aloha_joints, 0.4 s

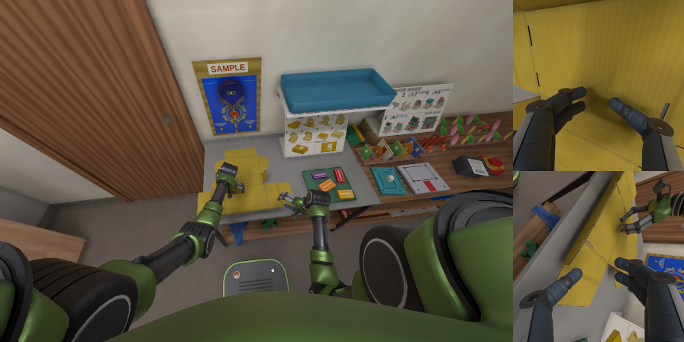R joints 13 -16 109 9 -89 -62, 431 -185 887, 49 59 -64, 42 48 77, 46, tips 0 -32 146, 12 31 147, -12 31 147. L joints -17 19 61 -16 -85 -69, 553 55 806, 3 -40 -92, -2 92 -40, 32, tips 0 24 143, 12 -25 147, -12 -25 147. Torso joints 733. Base. Head -6 57. Camera 97 -9 1726, 54 -5 -84, -10 -99 0
[-0.292, 0.336, 1.065, -0.280, -1.483, -1.211, 0.26, 0.000, 0.024, 0.143, 0.012, -0.025, 0.147, -0.012, -0.025, 0.147, 0.219, -0.276, 1.899, 0.162, -1.545, -1.084, 0.36, 0.000, -0.032, 0.146, 0.012, 0.031, 0.147, -0.012, 0.031, 0.147, 0.733, 0.000, 0.000, 0.000, -0.100, 1.000]

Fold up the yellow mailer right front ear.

[-0.283, 0.338, 1.010, -0.266, -1.438, -1.211, 0.52, 0.000, 0.057, 0.146, 0.012, -0.026, 0.147, -0.012, -0.026, 0.147, 0.219, -0.257, 1.777, 0.203, -1.490, -1.416, 0.36, 0.000, -0.032, 0.146, 0.012, 0.030, 0.147, -0.012, 0.030, 0.147, 0.732, 0.000, 0.000, 0.000, -0.098, 1.000]
